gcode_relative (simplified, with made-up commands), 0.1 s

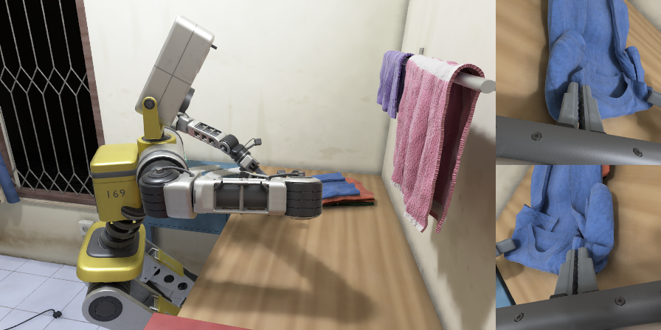R 412 47 48, 64 50 -58, 35 -87 -35, 3. L 431 220 48, 64 -50 -59, -35 -87 35, 4. Base. Camera 69 -918 563, 22 91 -36, 97 -24 1

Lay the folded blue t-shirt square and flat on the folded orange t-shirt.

T1 G91 G1 X-2.9 Y0.9 Z-1.7 A0.0 B0.0 C0.0 S2.4
T2 G91 G1 X-2.9 Y0.0 Z-1.3 A0.0 B0.0 C0.0 S2.4
